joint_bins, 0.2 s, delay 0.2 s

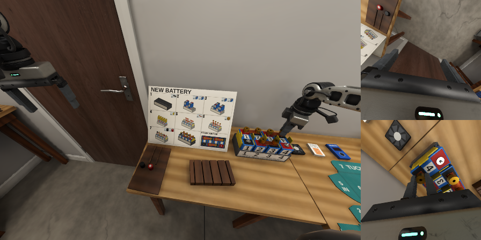R joints 96 76 -115 72 -83 72 129, 412 -552 123, 0 0 -100, -72 70 0, 22. L joints 108 53 -96 83 -80 100 -149, 490 320 322, 0 0 -100, 0 100 0, 110. Torso joints 460. Base. Camera 122 -14 540, 73 -13 -67, -17 -98 0

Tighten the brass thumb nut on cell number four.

131 128 125 129 128 128 94 85 128 128 128 128 128 128 128 255 128 128 128 128
